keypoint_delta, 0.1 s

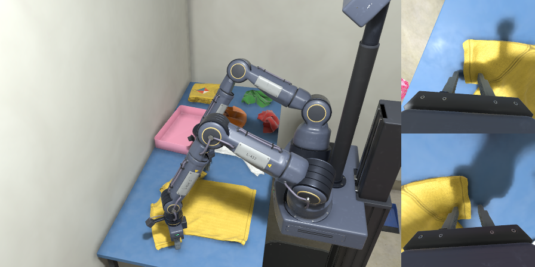R -24 1145 1222, -1 100 0, 74 1 68, 46. L -129 1145 838, 0 100 0, -25 0 97, 45. Base. Camera 1159, -2 60 80, 100 3 0

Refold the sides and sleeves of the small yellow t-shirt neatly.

R499503499505500506499499500 L500503501501499495500499504 B500500500
